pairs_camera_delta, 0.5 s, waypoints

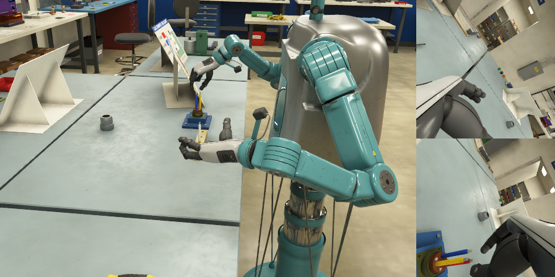R -45 -209 1600, -29 70 65, -90 3 -44, 14, tips 15 26 124, 15 66 126, 6 44 69. L -7 -15 940, -27 -44 85, 90 -42 7, 96, tips 15 12 123, 21 -106 124, 4 -106 125. Base. Camera 619, 2 -91 -41

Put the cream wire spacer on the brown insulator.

R: position x=+0 y=-14 z=-6 rotation rx=-0.1 ry=+0.0 rz=-0.1 grip=-4 thumb thumb_x=+0 thumb_y=+2 thumb_z=+0 index index_x=+0 index_y=-1 index_z=+0 middle middle_x=+0 middle_y=-1 middle_z=+5 | L: position x=+0 y=+0 z=+0 | base forward=+0 left=+0 turn_left=+0.0
